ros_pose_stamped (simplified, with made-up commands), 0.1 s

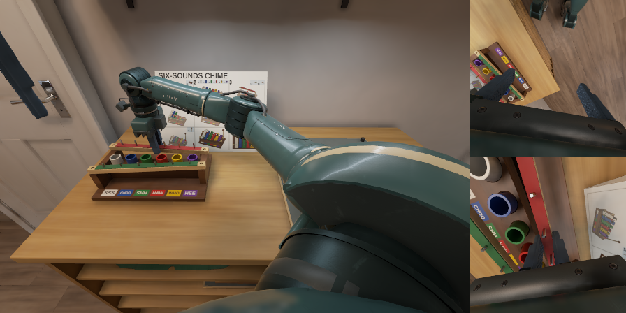R 602 -264 90, 0 -1 -100, 61 -80 0, 17. L 353 -2 369, 0 0 -100, 0 100 0, 110. Base. Head -48 38. Camera 87 -64 441, 52 -59 -62, -75 -67 0
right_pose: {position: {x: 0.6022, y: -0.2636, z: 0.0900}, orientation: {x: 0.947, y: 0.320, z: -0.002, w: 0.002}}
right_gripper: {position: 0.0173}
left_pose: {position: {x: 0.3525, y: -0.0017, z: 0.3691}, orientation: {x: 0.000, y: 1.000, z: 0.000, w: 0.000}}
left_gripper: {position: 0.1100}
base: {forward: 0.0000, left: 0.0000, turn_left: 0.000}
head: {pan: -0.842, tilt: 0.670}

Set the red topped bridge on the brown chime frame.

right_pose: {position: {x: 0.6021, y: -0.2637, z: 0.0900}, orientation: {x: 0.947, y: 0.320, z: -0.002, w: 0.002}}
right_gripper: {position: 0.0273}
left_pose: {position: {x: 0.3527, y: -0.0015, z: 0.3693}, orientation: {x: 0.000, y: 1.000, z: 0.000, w: 0.000}}
head: {pan: -0.840, tilt: 0.669}
